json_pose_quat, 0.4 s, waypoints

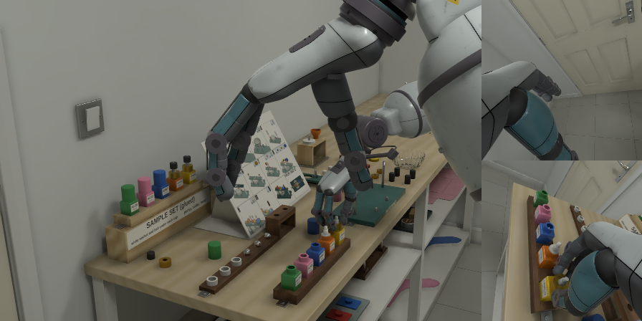R 540 -462 82, -1 0 -100, 86 51 -1, 21, tips 20 36 153, 34 79 155, 8 78 154. L 699 398 518, 0 0 -100, -100 0 0, 119, tips 21 14 152, 30 -130 154, 6 -130 154. Base. Camera 731 994 733, 4 -95 -31, -100 -3 -3
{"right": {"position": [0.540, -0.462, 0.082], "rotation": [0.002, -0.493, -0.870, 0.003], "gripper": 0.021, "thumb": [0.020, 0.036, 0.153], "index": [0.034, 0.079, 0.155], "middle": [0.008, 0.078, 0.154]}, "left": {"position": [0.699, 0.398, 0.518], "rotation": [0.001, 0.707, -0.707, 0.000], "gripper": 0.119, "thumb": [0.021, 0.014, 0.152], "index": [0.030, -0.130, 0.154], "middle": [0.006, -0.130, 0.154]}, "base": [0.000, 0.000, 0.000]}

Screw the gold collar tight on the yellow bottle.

{"right": {"position": [0.539, -0.460, 0.082], "rotation": [0.001, -0.681, -0.733, 0.001], "gripper": 0.007, "thumb": [0.024, 0.057, 0.146], "index": [0.032, 0.068, 0.151], "middle": [0.008, 0.069, 0.150]}, "left": {"position": [0.698, 0.397, 0.518], "rotation": [0.000, 0.707, -0.707, 0.000]}}
